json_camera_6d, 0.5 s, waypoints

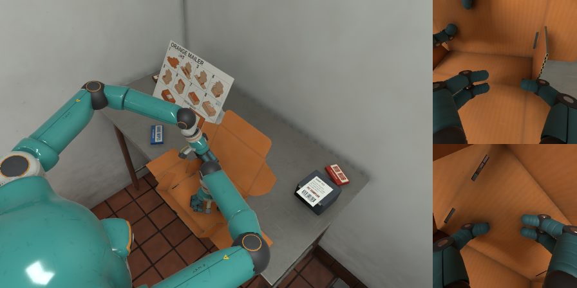R -23 242 1085, -2 66 75, -100 -6 2, 47, tips 0 -32 130, 12 32 131, -12 32 131. L -33 76 1125, 30 68 67, -59 -42 69, 47, tips 0 32 129, 12 -32 131, -12 -32 131. Base. Camera 972, 2 -67 -74
{"right": {"position": [-0.023, 0.242, 1.085], "rotation": [-0.055, 0.749, -0.661, -0.998, -0.056, 0.019], "gripper": 0.047, "thumb": [0.000, -0.032, 0.130], "index": [0.012, 0.032, 0.131], "middle": [-0.012, 0.032, 0.131]}, "left": {"position": [-0.033, 0.076, 1.125], "rotation": [-0.748, 0.602, -0.281, -0.594, -0.417, 0.688], "gripper": 0.047, "thumb": [0.000, 0.032, 0.129], "index": [0.012, -0.032, 0.131], "middle": [-0.012, -0.032, 0.131]}, "base": [0.000, 0.000, 0.000]}

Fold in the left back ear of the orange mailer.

{"right": {"position": [-0.024, 0.253, 1.095], "rotation": [-0.056, 0.743, -0.667, -0.998, -0.055, 0.022], "gripper": 0.051, "thumb": [0.000, -0.032, 0.132], "index": [0.012, 0.038, 0.135], "middle": [-0.012, 0.033, 0.133]}, "left": {"position": [-0.062, 0.115, 1.116], "rotation": [-0.750, 0.552, -0.363, -0.619, -0.394, 0.679], "gripper": 0.048, "thumb": [0.000, 0.033, 0.130], "index": [0.012, -0.032, 0.131], "middle": [-0.012, -0.032, 0.131]}, "base": [0.000, 0.000, 0.000]}
